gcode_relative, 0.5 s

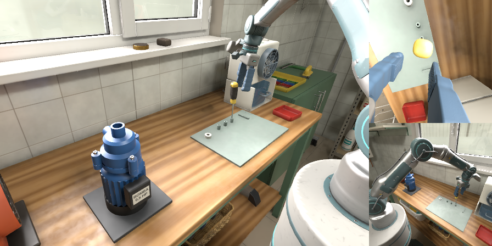R 681 -89 192, 3 12 -99, 99 -14 1, 54. Base. Camera -127 487 539, 81 -31 -50, -35 -94 3

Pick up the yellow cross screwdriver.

G91 G1 X-1.7 Y11.8 Z45.9 A-2.3 B-0.3 C21.2 S53.5
